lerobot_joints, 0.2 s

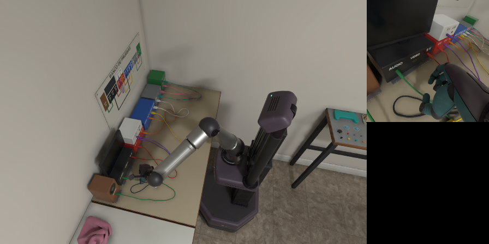R joints -35 35 14 81 127 -72 -40, 557 295 59, 33 15 -93, 41 -91 0, 13, tips 17 27 106, 17 67 108, 6 43 74, -10 41 66, -21 39 59. Torso joints 510. Base. Camera 195 763 1220, 15 -61 -78, -97 -23 0
{"j1.pos": -34.8, "j2.pos": 34.7, "j3.pos": 14.2, "j4.pos": 80.8, "j5.pos": 126.7, "j6.pos": -71.9, "j7.pos": -39.9, "grip.pos": 13, "thumb_x.pos": 17.0, "thumb_y.pos": 27.2, "thumb_z.pos": 106.1, "index_x.pos": 17.5, "index_y.pos": 66.8, "index_z.pos": 108.0, "middle_x.pos": 6.4, "middle_y.pos": 43.1, "middle_z.pos": 73.7, "ring_x.pos": -9.8, "ring_y.pos": 40.7, "ring_z.pos": 65.7, "little_x.pos": -21.2, "little_y.pos": 39.0, "little_z.pos": 59.5, "t1.pos": 510.4, "forward.pos": 0.0, "left.pos": 0.0, "turn_left.pos": 0.0}

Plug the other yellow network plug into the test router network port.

{"j1.pos": -32.7, "j2.pos": 26.5, "j3.pos": 16.3, "j4.pos": 93.8, "j5.pos": 123.3, "j6.pos": -61.6, "j7.pos": -43.1, "grip.pos": 14, "thumb_x.pos": 17.0, "thumb_y.pos": 27.0, "thumb_z.pos": 106.1, "index_x.pos": 16.7, "index_y.pos": 67.1, "index_z.pos": 107.9, "middle_x.pos": 6.4, "middle_y.pos": 43.7, "middle_z.pos": 73.2, "ring_x.pos": -9.9, "ring_y.pos": 40.7, "ring_z.pos": 65.7, "little_x.pos": -21.0, "little_y.pos": 38.9, "little_z.pos": 59.5, "t1.pos": 510.3, "forward.pos": 0.2, "left.pos": 0.0, "turn_left.pos": 0.0}
